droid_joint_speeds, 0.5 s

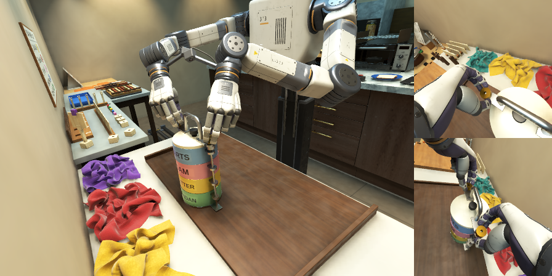R joints 82 18 -87 62 101 -50 -3, 667 14 252, -20 20 -96, 71 71 0, 28, tips 15 26 124, 24 68 126, 7 68 125, -10 41 65, -22 40 59. L joints 52 20 -40 87 12 -95 81, 690 178 253, 19 -20 -96, -71 -71 0, 24, tips 14 -28 124, 24 -67 125, 6 -66 125, -10 -42 56, -22 -42 51. Torso joints 800. Base. Camera 1019 556 488, -58 -69 -43, -73 68 -10

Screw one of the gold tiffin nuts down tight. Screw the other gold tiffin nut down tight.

[0.00, 0.00, 0.00, 0.00, -0.01, 0.01, 0.02, 0.77, 0.000, 0.009, 0.000, 0.000, -0.012, 0.000, -0.002, -0.010, -0.001, 0.000, 0.000, 0.003, 0.000, 0.000, 0.000, 0.00, 0.00, 0.00, 0.00, 0.01, 0.01, -0.02, 0.77, 0.002, -0.004, 0.000, 0.000, 0.007, 0.000, 0.000, -0.001, 0.000, 0.000, 0.001, 0.020, 0.001, 0.006, 0.018, 0.000, 0.000, 0.000, 0.000]
